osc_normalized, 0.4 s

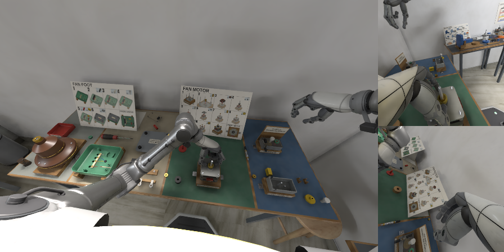R 542 -388 328, 26 -8 -96, 71 69 14, 24, tips 15 30 134, 25 70 135, 7 71 135, -11 44 71. L 387 -59 131, -41 -9 -91, -15 99 -3, 21, tips 16 -25 122, 17 -77 124, 7 -47 80, -11 -44 71. Base. Head 7 49. Camera 132 8 682, 65 9 -75, 13 -99 0

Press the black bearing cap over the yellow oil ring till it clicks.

[0.000, 0.000, 0.000, 0.000, 0.000, 0.000, 0.53, 0.000, 0.000, 0.000, 0.000, 0.000, 0.000, 0.000, 0.000, 0.000, 0.000, 0.000, 0.000, -0.002, -0.001, 0.265, 0.000, 0.000, 0.000, 0.60, 0.000, 0.000, 0.000, 0.000, 0.000, 0.000, 0.000, 0.000, 0.000, 0.000, 0.000, 0.000, 0.000, 0.000, 0.000, 0.000, 0.000]
